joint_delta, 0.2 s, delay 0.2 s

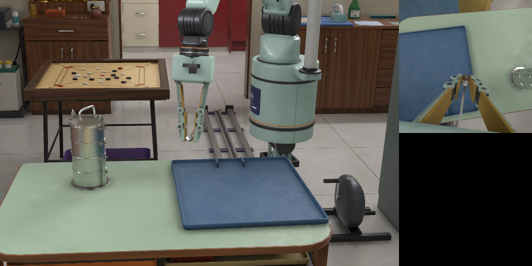R joints -50 45 96 7 28 -22, 594 693 175, 9 19 -98, 91 -41 0, 25. Torso joints 163. Base. Camera 996 2350 785, -24 -91 -34, -97 25 1

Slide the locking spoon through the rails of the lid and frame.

R513522424558571271475 B500500500
